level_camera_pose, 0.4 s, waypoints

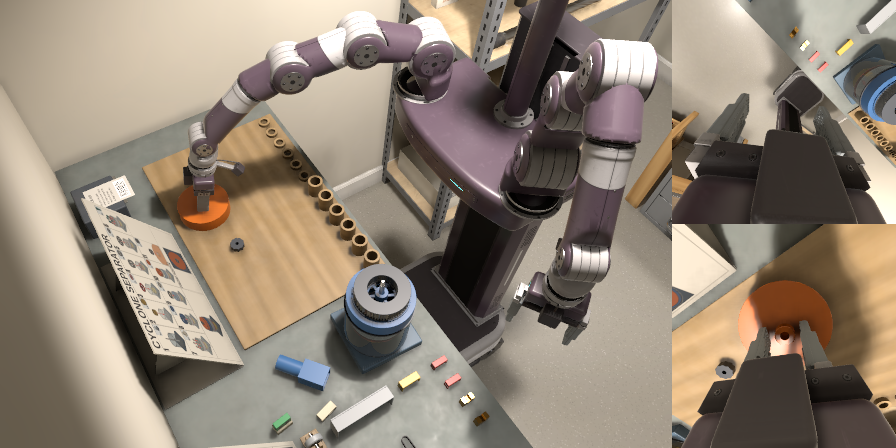R -334 1253 937, -17 98 -4, -22 0 98, 44. L 383 992 465, 0 100 -1, -90 0 44, 94. Base. Camera 1313, 1 82 57, 100 -1 0
R417813484483598496478500598044 L596748366500600499410500544094 B500500500

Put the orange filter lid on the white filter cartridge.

R417813484483598496478500598004 L596748366499600499410500544094 B500501500
